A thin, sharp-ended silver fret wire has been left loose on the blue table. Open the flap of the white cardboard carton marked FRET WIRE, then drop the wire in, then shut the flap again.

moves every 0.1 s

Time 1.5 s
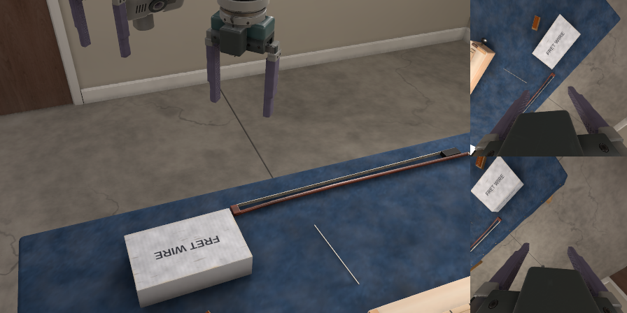C540 R445599440500600500410500544080e403560471 L507601398500600500410500544080e543559436

L500500500500500500460
L497507501497500500460
L492518501492500499460
L488530501487499498500
L485538501483498498460
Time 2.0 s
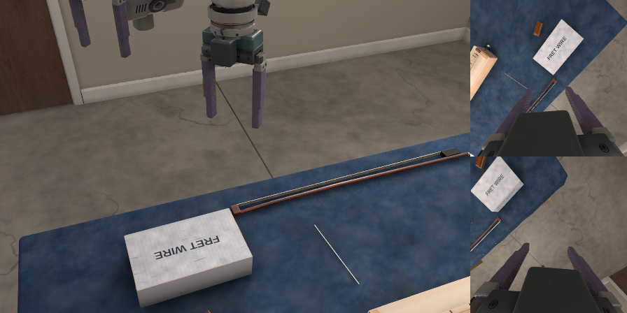C540 R445599440500600500410500545080e403560471 L503610398502599486410508543065e545562438

L483542502481498498460
L482543502480499498460
L482542502481499498460
L483541502481499499460
L483540501480499499466
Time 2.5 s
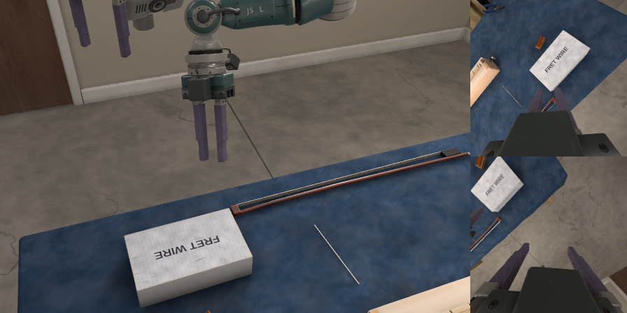C540 R445599440500600500410500545080e403560471 L494633399506588453410525535020e545570438

L482541501480499498500
L482540500480499498500
L482541500480499498500
L483540500480499498500
L483539500481499499500
